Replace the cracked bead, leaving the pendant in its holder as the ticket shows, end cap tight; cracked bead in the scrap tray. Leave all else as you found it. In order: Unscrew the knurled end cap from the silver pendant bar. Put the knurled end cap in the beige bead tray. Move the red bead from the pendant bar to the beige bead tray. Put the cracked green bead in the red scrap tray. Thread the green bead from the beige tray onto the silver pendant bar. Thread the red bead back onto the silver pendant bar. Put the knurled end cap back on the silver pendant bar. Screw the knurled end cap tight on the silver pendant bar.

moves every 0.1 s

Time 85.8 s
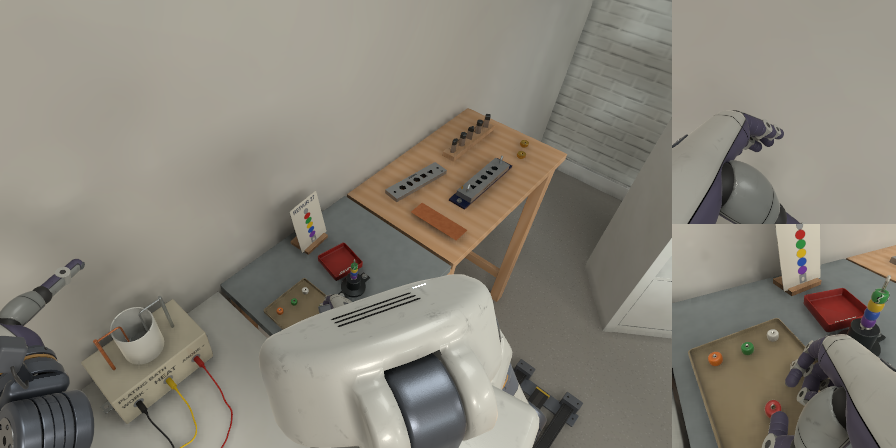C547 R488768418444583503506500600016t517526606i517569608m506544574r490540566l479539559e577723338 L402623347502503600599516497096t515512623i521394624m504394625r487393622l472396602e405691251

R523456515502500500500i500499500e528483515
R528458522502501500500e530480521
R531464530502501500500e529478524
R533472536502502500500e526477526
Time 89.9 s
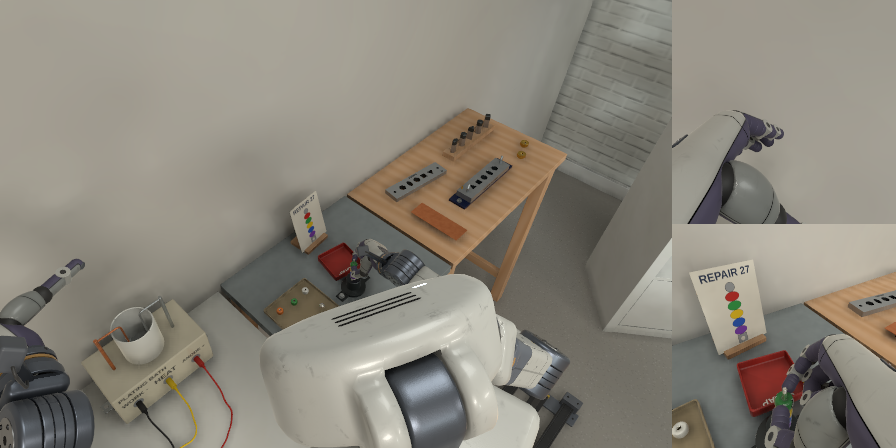C547 R509754452444582511509493599006t518532606i518561608m506544565r490541558l479540553e589711360 L402623347502503600599516497096t515512623i521394624m504394625r487393622l472396602e405691251

R500477500
R500475501e507492507
R498478507500500498500e505490515
R495482519500498496500
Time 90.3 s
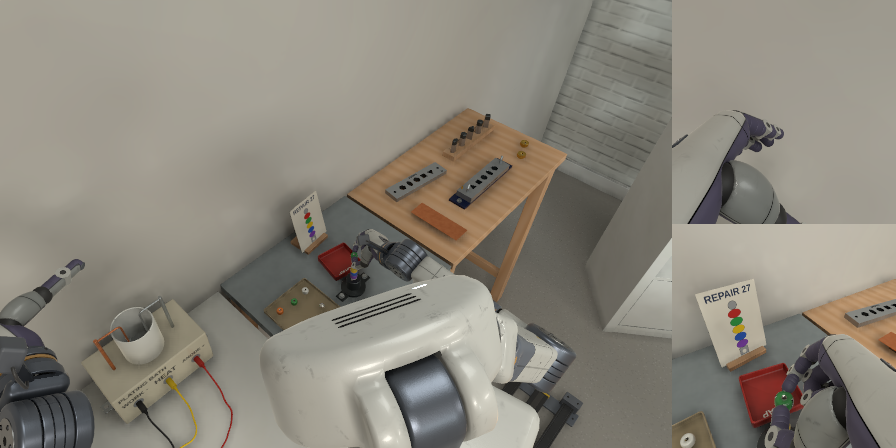C547 R509745452445583512510492599007t518532606i518561608m506545564r490541558l478541552e591708363 L402623347502503600599516497096t515512623i521394624m504394625r487393622l472396602e405691251

R492494531500497494500
R490510540500496492500
R490526541500496491500
R490536537500495491500
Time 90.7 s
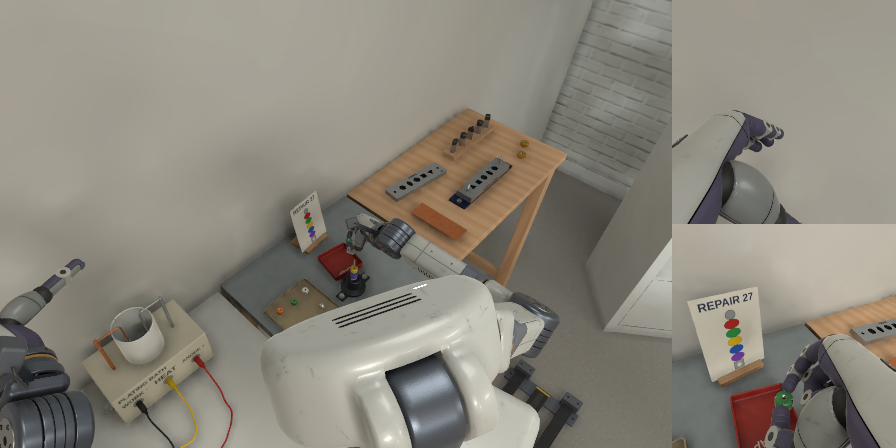C547 R505748466453588509504492600007t518532606i518561608m506545564r490541558l478541552e586704378 L402623347502503600599516497096t515512623i521394624m504394625r487393622l472396602e405691251

R493541527500496492500
R495541519501496493500
R497536510501497494500
R498527504501498495500
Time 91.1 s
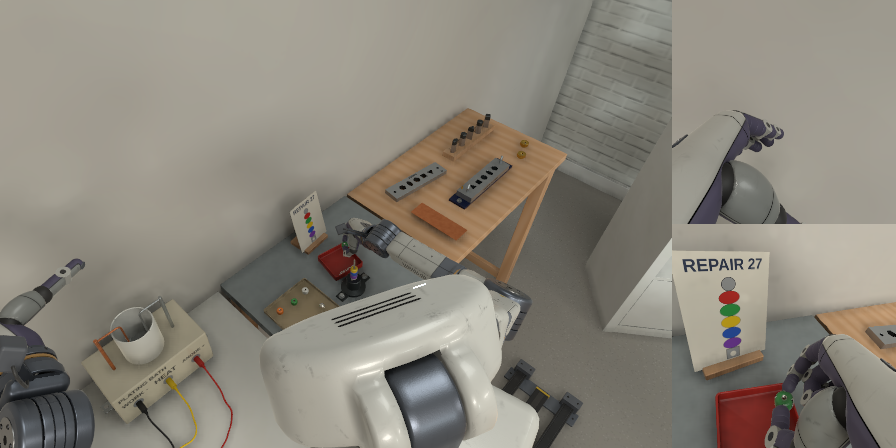C547 R503763475461592507497491600007t518532606i518561608m506545564r490541558l478541552e576705385 L402623347502503600599516497096t515512623i521394624m504394625r487393622l472396602e405691251

R499517501500499497500
hold
hold
hold
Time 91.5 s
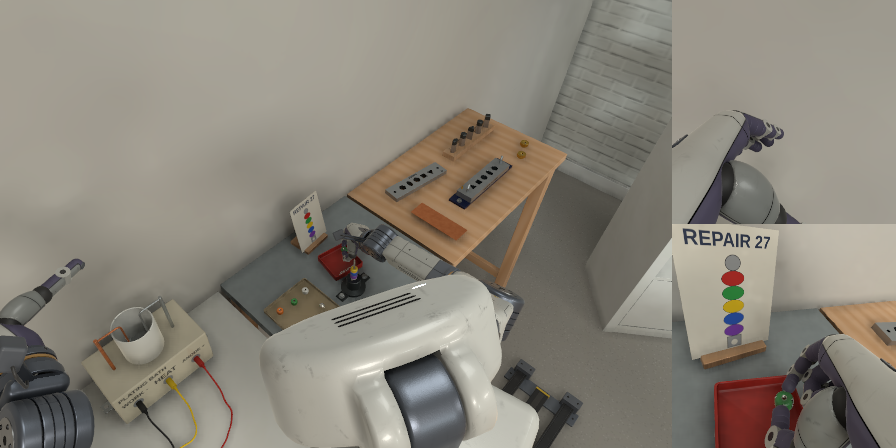C547 R503768475464593506496492600007t518532606i518561608m506545564r490541558l478541552e574706386 L402623347502503600599516497096t515512623i521394624m504394625r487393622l472396602e405691251

R500507499
R500513499
R499517499
R500516500
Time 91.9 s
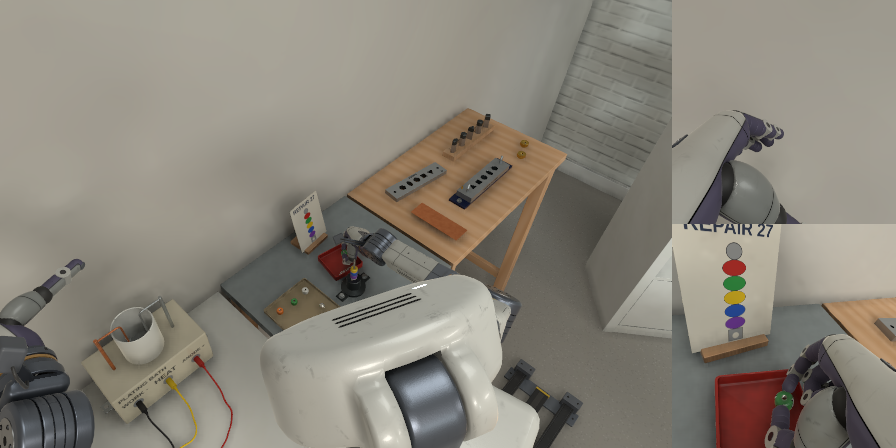C547 R503772475464593506496492600007t518532606i518561608m506545564r490541558l478541552e573708385 L402623347502503600599516497096t515512623i521394624m504394625r487393622l472396602e405691251

R500514500
R500510500
R500505500
hold
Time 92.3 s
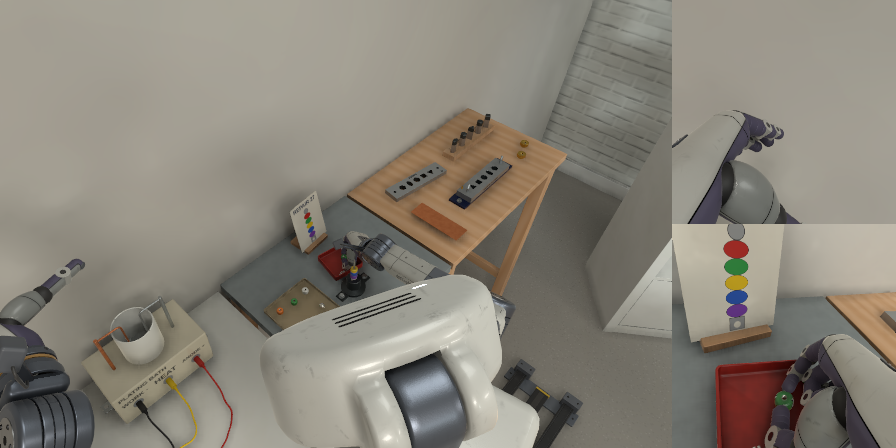C547 R503776475464593506496492600007t518532606i518561608m506545564r490541558l478541552e571709385 L402623347502503600599516497096t515512623i521394624m504394625r487393622l472396602e405691251

hold
hold
Rt500501499i500498499
R500499500t500499500i500499500
Rt500498500i500502500
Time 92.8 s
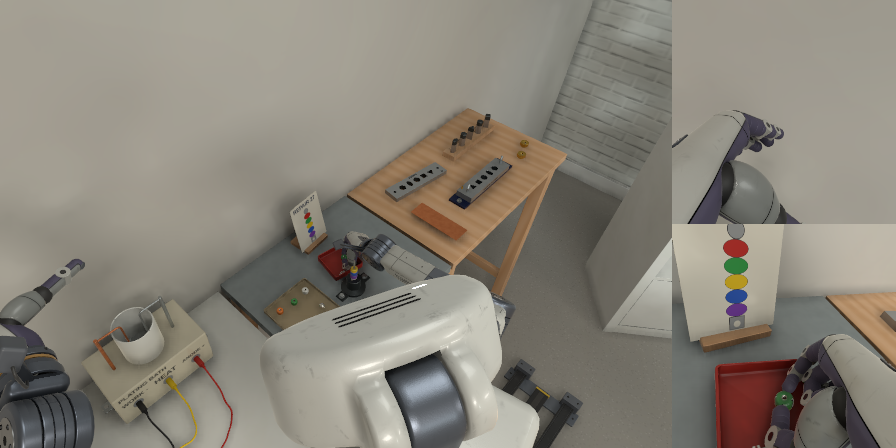C547 R503776475464593506496492600007t518531606i518561608m506545564r490541558l478541552e571709385 L402623347502503600599516497096t515512623i521394624m504394625r487393622l472396602e405691251

R500499500t500495501i500505500
Rt500496500i500506500m500500502r500500501l500500501
Ri499504500m500499505r500500503l500499504
Rm500499505r500500503
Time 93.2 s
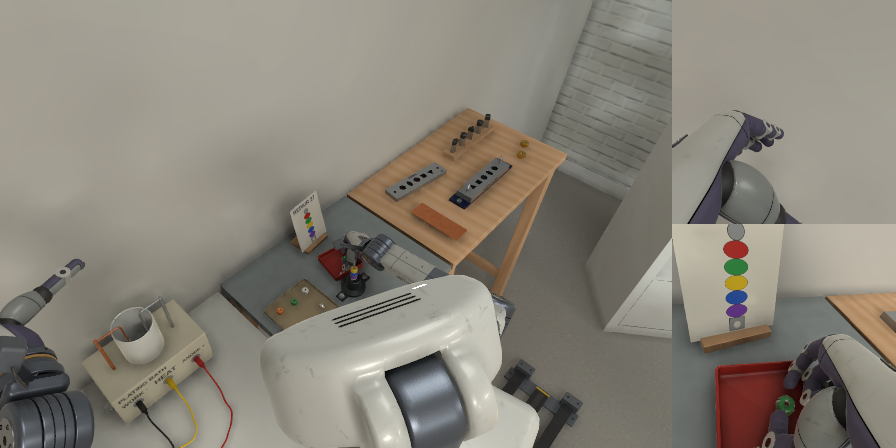C547 R503776475464593507496492600014t518527607i518566608m506545565r490541558l478541553e571709385 L402623347502503600599516497096t515512623i521394624m504394625r487393622l472396602e405691251

Rl501499502
Rm500500503r500500502l501499502
R502495500t499499500i500501500m500500503r500500502l501499503
R504487499m500500503r500500502
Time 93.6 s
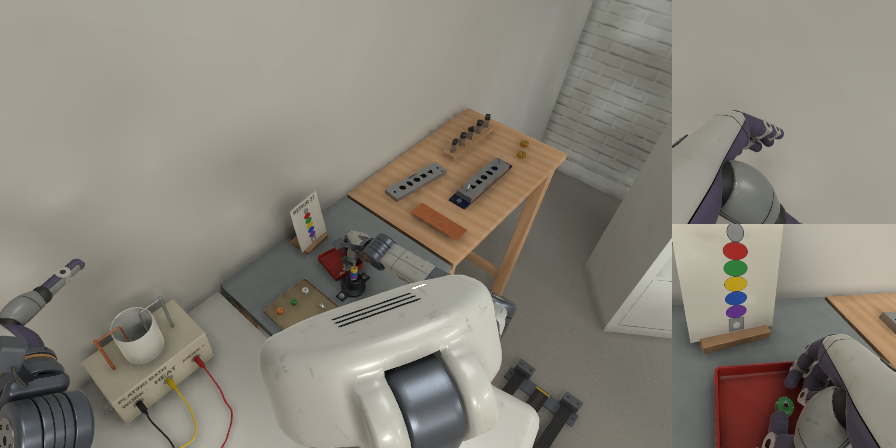C547 R503775475464593507496492600015t517526606i517568608m506544572r490541563l479539558e571709385 L402623347502503600599516497096t515512623i521394624m504394625r487393622l472396602e405691251

R506477498m500500503r500500502e517489501
R507467497500501501500r500500502l500500501e521486500
R505459493500503502500e523487496
R502452487501504503500r500500501
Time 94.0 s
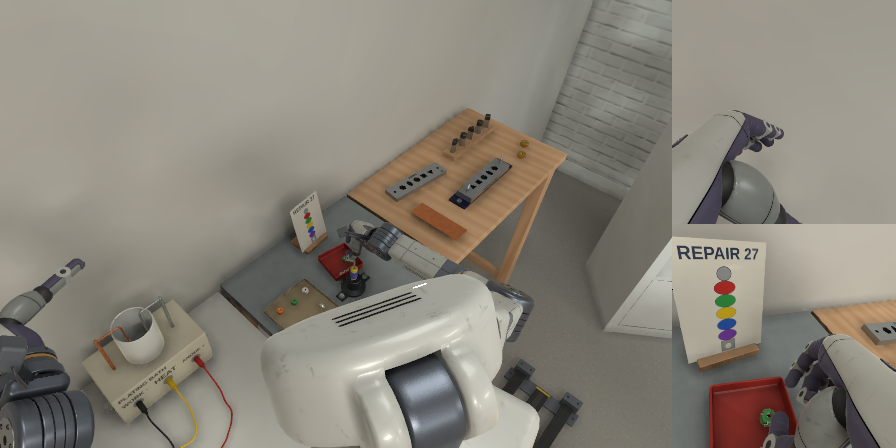C547 R505761473462592508499491600015t517526606i517568608m506544574r490541565l478539559e578704384 L402623347502503600599516497096t515512623i521394624m504394625r487393622l472396602e405691251

R495454478501504503500r500499501
R487460469501504503500
R479474461500504502500r500499501
R472489457501504502500
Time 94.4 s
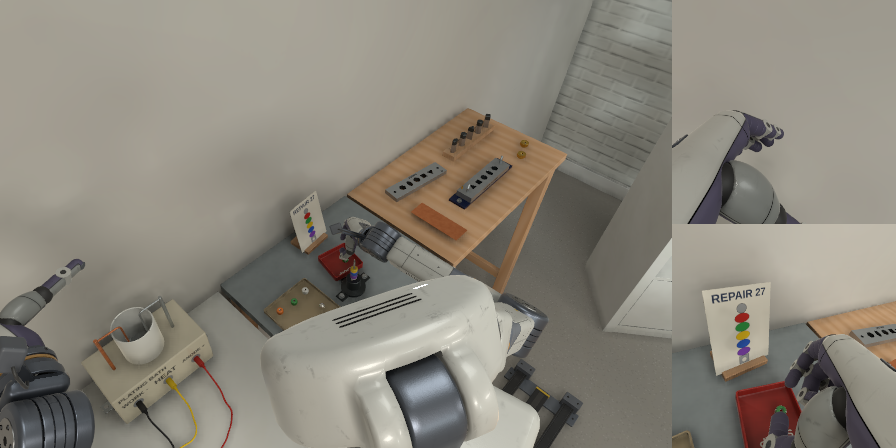C547 R500747460460591511505490599015t517526606i517568608m506544574r490540566l478539559e583706378 L402623347502503600599516497096t515512623i521394624m504394625r487393622l472396602e405691251

R468504457501504503500e484526475
R465514459501504503500e479528473
R465522463501504503500e474528473
R465528465501504503500
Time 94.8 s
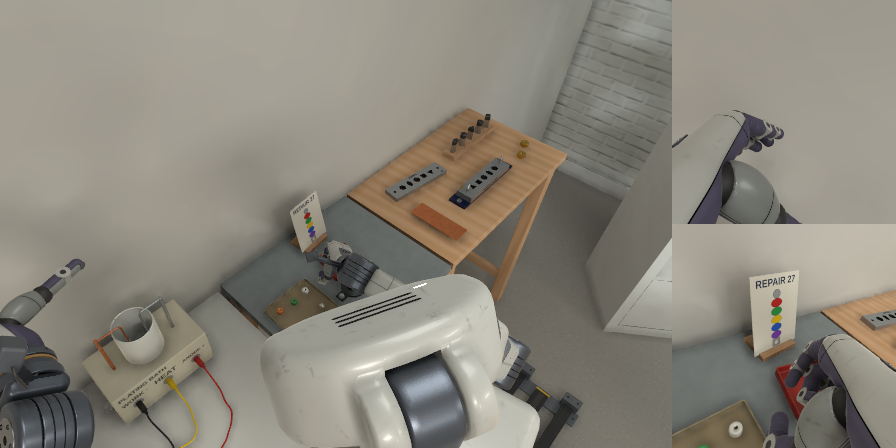C547 R487753444457589515511488599015t517526606i517568608m506544574r490540566l478539559e575717367 L402623347502503600599516497096t515512623i521394624m504394625r487393622l472396602e405691251

R467531470501504502500
R470532476501504502500
R476529484
R483523492500502502500
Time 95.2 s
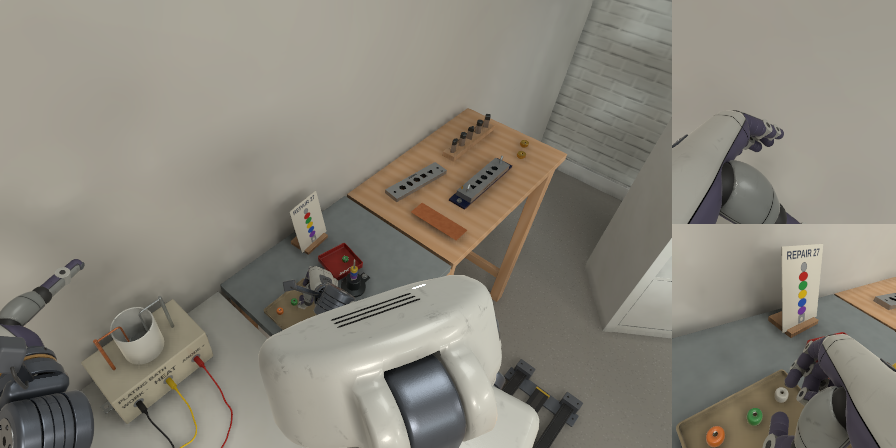C547 R476765436456588518516488598015t517526606i517568608m506544574r490540566l478539559e563726356 L401623347502503600599516497096t515512623i521394624m504394625r487393622l472396602e405691251

R491515498500501501500
hold
R500502500
hold
R500500500
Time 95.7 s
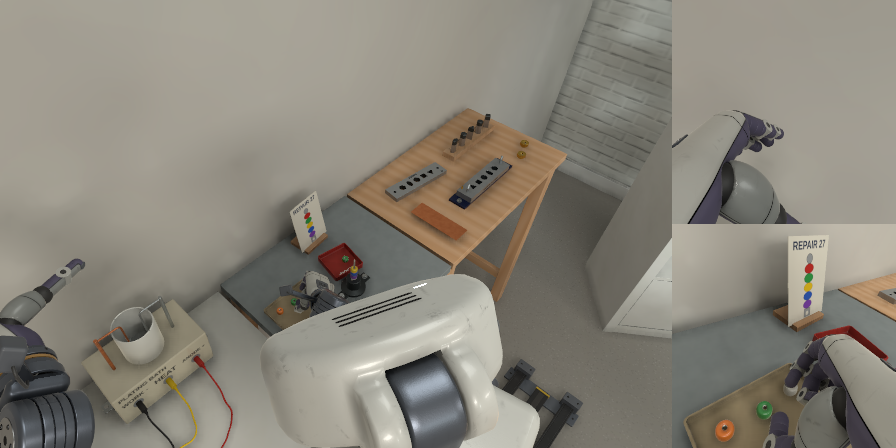C547 R474767436455587519517488598015t517526606i517568608m506544574r490540566l478539559e560728354 L402623347502503600599516497096t515512623i521394624m504394625r487393622l472396602e405691251

R499501501
R497506502
R494512504
R491517504e489502503
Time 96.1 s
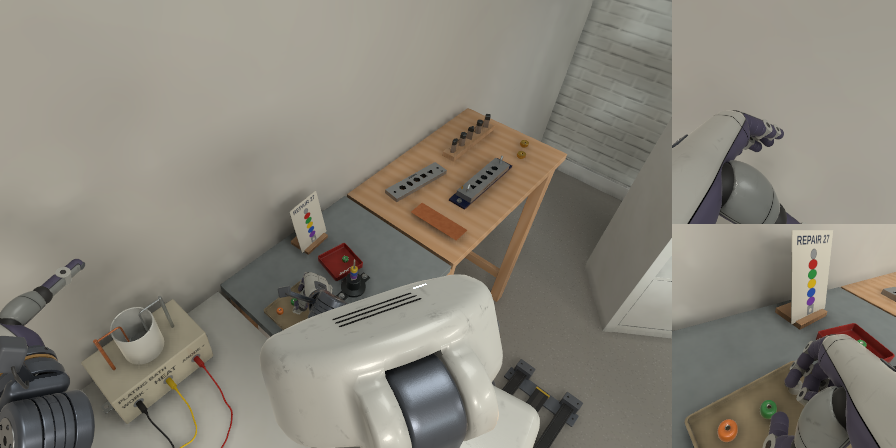C547 R472770437455587519517488598015t517526606i517568608m506544574r490540566l478539559e559728355 L402623347502503600599516497096t515512623i521394624m504394625r487393622l472396602e405691251

R491517504e488502503
R492515503e490502502
R494511503e491502501
R497506501e495501500
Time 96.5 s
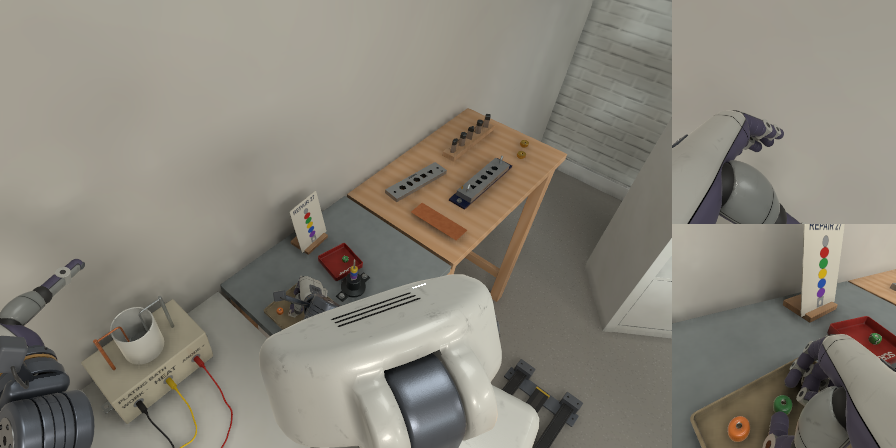C547 R469776438455587519517488598015t517526606i517568608m506544574r490540566l478539559e554729356 L402623347502503600599516497096t515512623i521394624m504394625r487393622l472396602e405691251

R499502500e498501500
hold
hold
hold
Rt501505500i501495500
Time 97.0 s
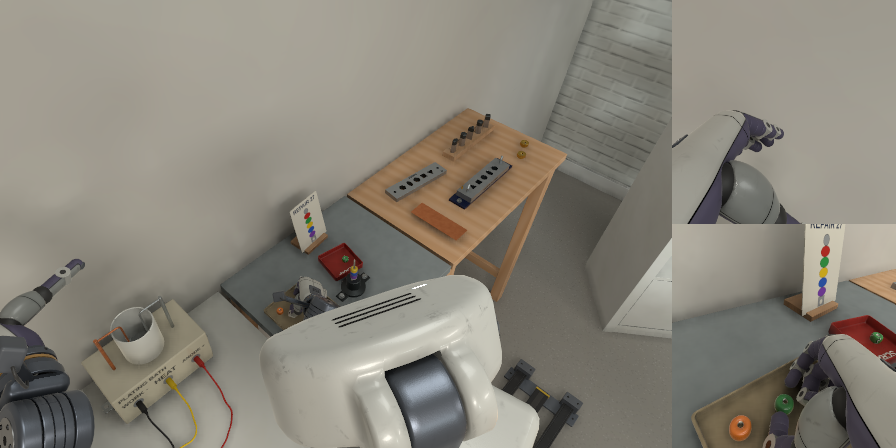C547 R469776438455587519517488598015t517526606i517568608m506544574r490540566l478539559e554729355 L402623347502503600599516497096t515512623i521394624m504394625r487393622l472396602e405691251

hold
Ri500494500
Rt500502500i500495500
Ri501494500
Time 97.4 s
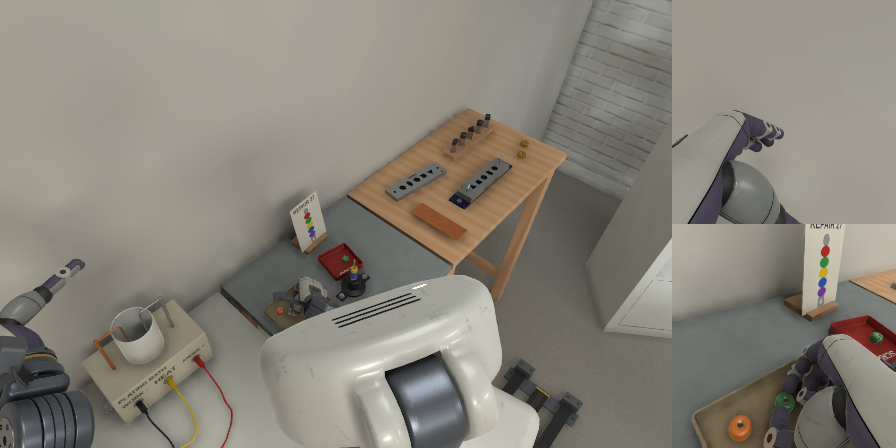C547 R469776438455587519517488598007t518531606i518561608m506544574r490540566l478539559e554729355 L402623347502503600599516497096t515512623i521394624m504394625r487393622l472396602e405691251

Rt500502500i501494500
Rt500499499i500498498
R500501500t500503498i500497497m500500497r500501498l501500498
Rr500500497
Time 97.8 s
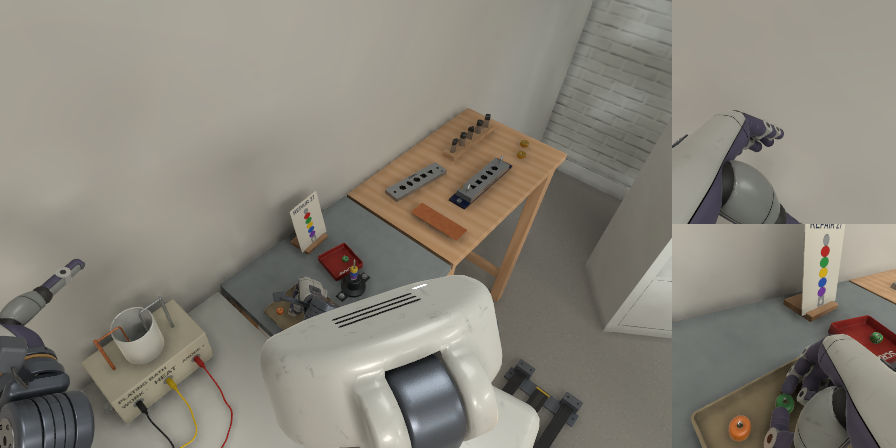C547 R469776438455587519517488598006t518531606i518560608m506544572r490540565l479539558e554729356 L402623347502503600599516497096t515512623i521394624m504394625r487393622l472396602e405691251

Rt500504498i501495498m500500497r500500497l501501497
Rm500500497r500500497
Rm500500497r500500497l500500498
Rm500500497r500500497l500500498
R500500500
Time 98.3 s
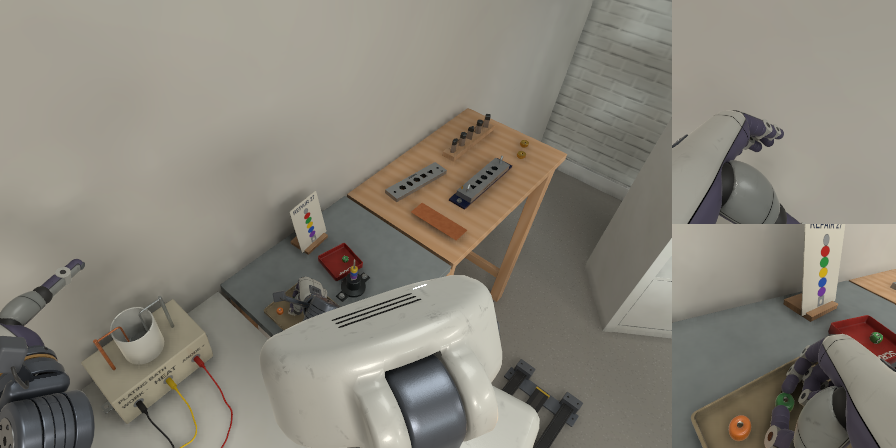C547 R469776438455587519517488598006t518532606i518561609m507544568r490540560l479540554e554729355 L402623347502503600599516497096t515512623i521394624m504394625r487393622l472396602e405691251

R500497500m500500497r500501498l500501498
R500492500
R503483502
R508475503m500501499r500501498l500501499
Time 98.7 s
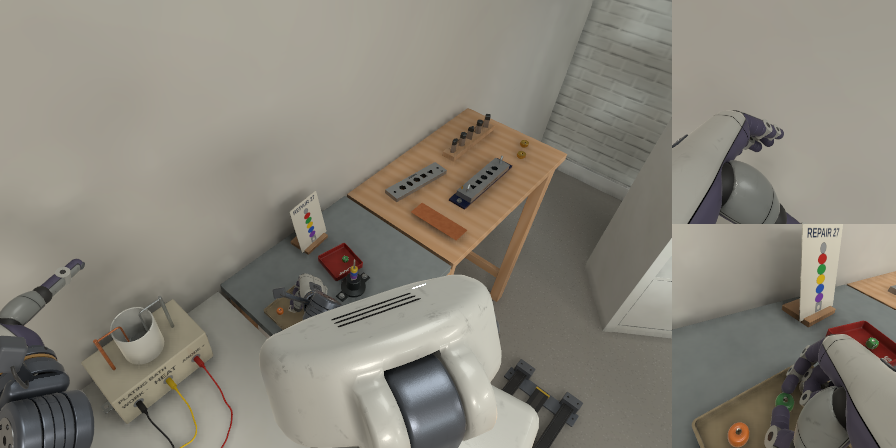C547 R470772438455587519517488598006t518532606i518561609m507544565r490541559l478541553e555729356 L401623347502503600599516497096t515512623i521394624m504394625r487393622l472396602e405691251

R518469506e521492508
R528465508e530488510
R536463511e536485511
R540465511e538482511
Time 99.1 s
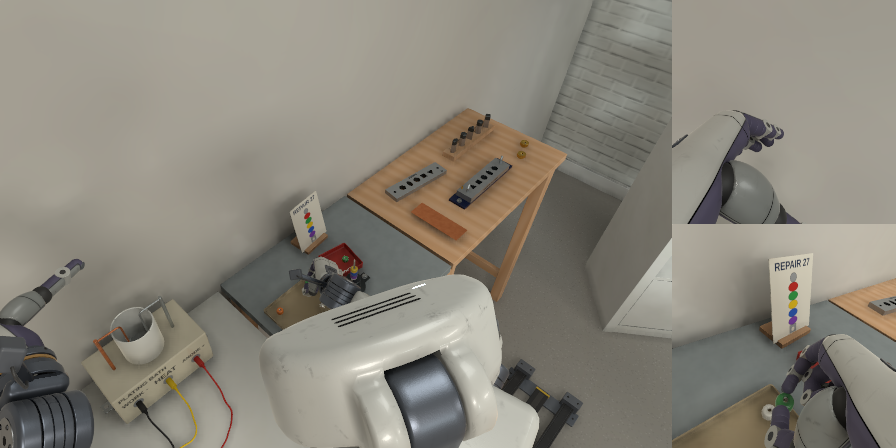C547 R481758442455587519517488598006t518532606i518561609m507545565r490542557l478541552e565725359 L402623347502503600599516497096t515512623i521394624m504394625r487393622l472396602e405691251

R542467512e539480510
R542469513e538478508
R545472514e538476506
R545476514e537474503
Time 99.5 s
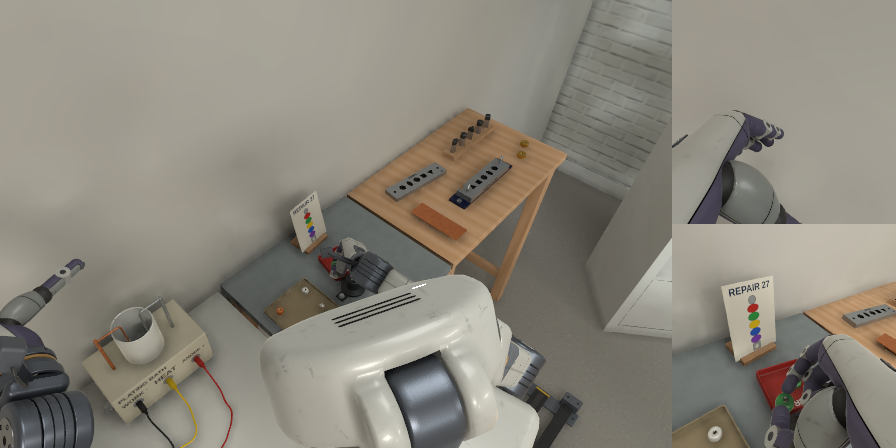C547 R499746447455587519517488598006t518532606i518561609m507545565r490542557l478541552e581716363 L402623347502503600599516497096t515512623i521394624m504394625r487393622l472396602e405691251

R544484513e533476500
R539492512e527479497
R528503508500501500500e517488495
R515509505
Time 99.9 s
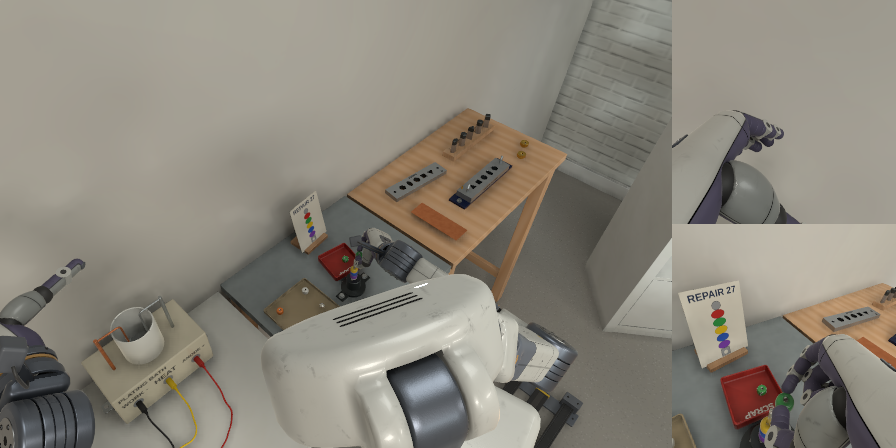C547 R512744451455587519517488598006t518532606i518561609m507545565r490542557l478541552e592708362 L402623347502503600599516497096t515512623i521394624m504394625r487393622l472396602e405691251

R506509502
hold
hold
hold
